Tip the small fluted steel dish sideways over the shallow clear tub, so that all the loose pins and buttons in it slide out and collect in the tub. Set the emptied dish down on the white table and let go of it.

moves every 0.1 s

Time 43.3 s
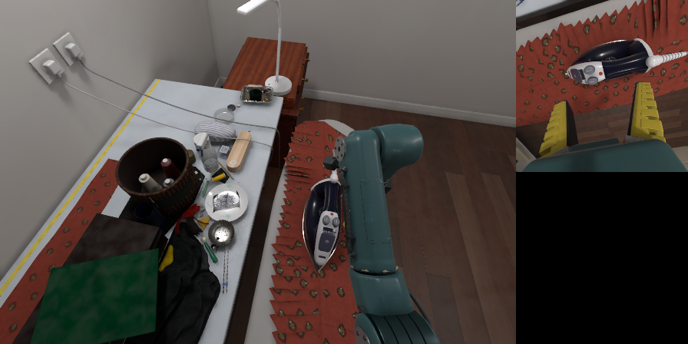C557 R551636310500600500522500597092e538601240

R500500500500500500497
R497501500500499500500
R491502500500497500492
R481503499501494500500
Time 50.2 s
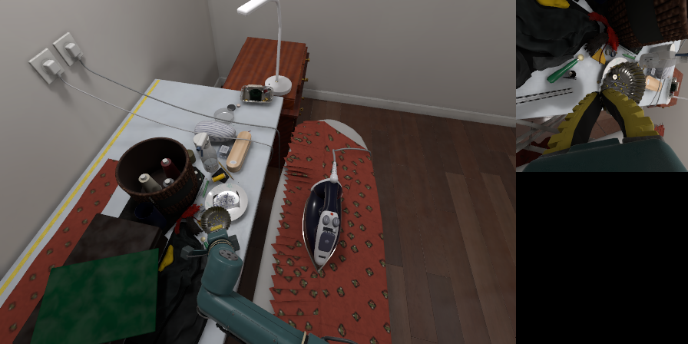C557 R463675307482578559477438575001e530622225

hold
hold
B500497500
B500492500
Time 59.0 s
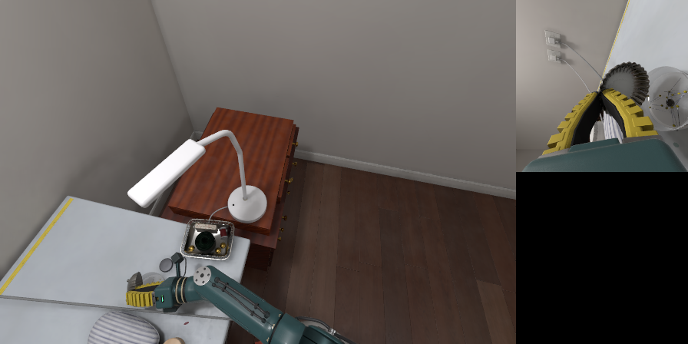C557 R410679265401513494508587549001e524632234

R503499501499500505500
hold
hold
R500499500
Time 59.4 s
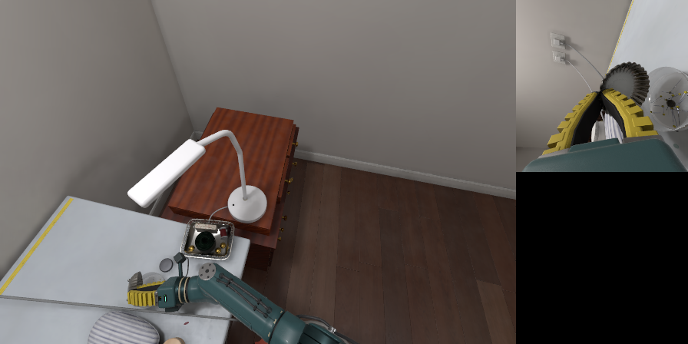C557 R411678265401510494506587549000e524633234

hold
hold
R500500499500498499500
R500500499501497497500
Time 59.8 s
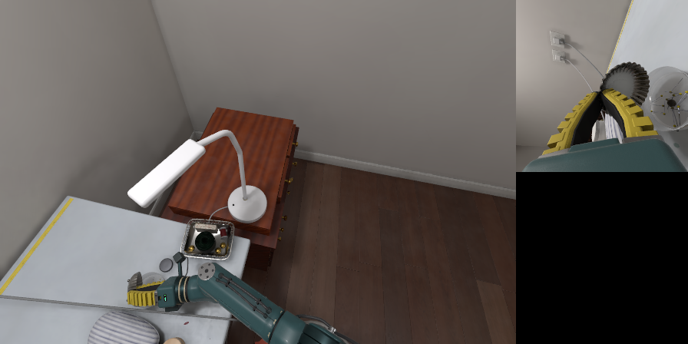C557 R411678265401511492506587549000e524632234

R499498500503494494500
R499497498504491491500
R499496499505489489500
R500497498506488488500
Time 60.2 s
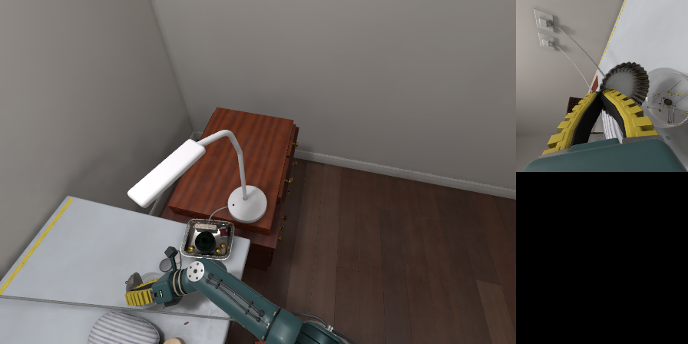C557 R410677264405525480510583555000e522631235

R501497499507488487500
R501497499507488487500
R502498499508488487500
R504499499509487488500
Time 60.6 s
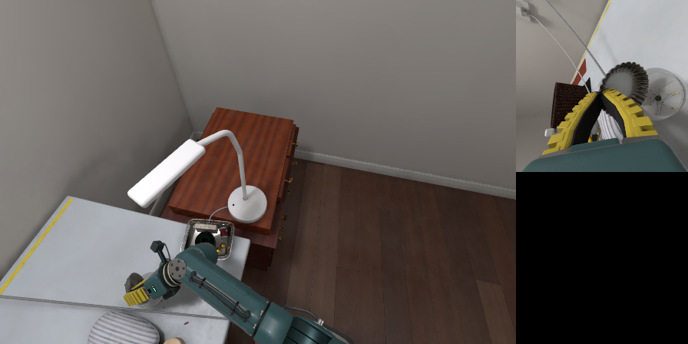C557 R411676264417545468514574566000e518627237

R507500498509487489500
R509502499510488489500
R510502499510488489500
R510503499510488489500
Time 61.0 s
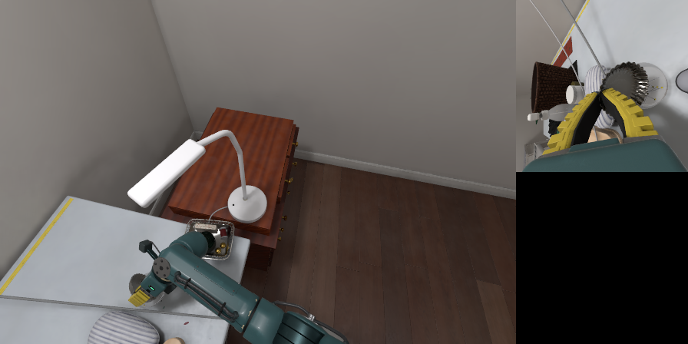C557 R416677263432563461512561578000e513624239

R511503499511487490500
R512503499512487491500
R514504500512488492500
R516505501512488492500
